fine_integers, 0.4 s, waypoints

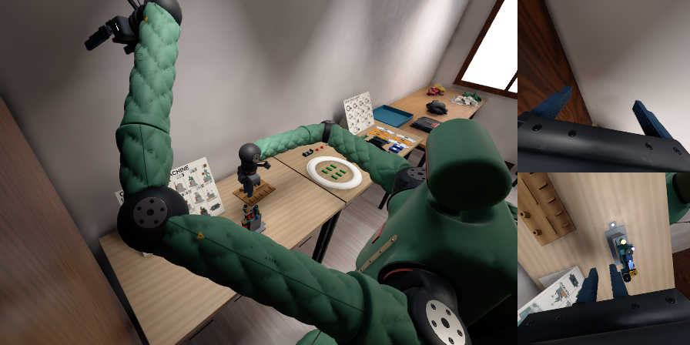R 680 -169 206, 0 0 -100, -89 46 0, 22. L 1007 77 788, 87 18 -47, 7 -97 -24, 110. Base. Camera 297 570 950, 33 -73 -60, -89 -46 6
67967,-16878,20551,16341,-26819,34,2181,100669,7683,78776,-24981,879,-14687,11000,0,0,0

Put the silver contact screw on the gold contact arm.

71007,-25412,19611,22331,-22033,50,2981,100705,7675,78721,-24995,871,-14680,11000,-1,2,2
